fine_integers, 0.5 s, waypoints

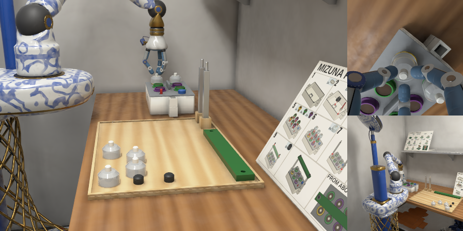R 479 289 133, -1 1 -100, 99 12 -1, 23, tips 0 -20 146, 16 8 145, -17 9 146. Base. Camera 315 -1283 394, 14 95 -28, 99 -15 0
47907,28857,13255,-20802,-23352,8,2275,0,-2044,14558,1630,823,14525,-1741,861,14597,0,0,0

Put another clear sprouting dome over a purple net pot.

47761,28570,14071,-20797,-23355,23,3169,0,-2344,14658,2071,1176,14616,-2107,1189,14643,7,19,0
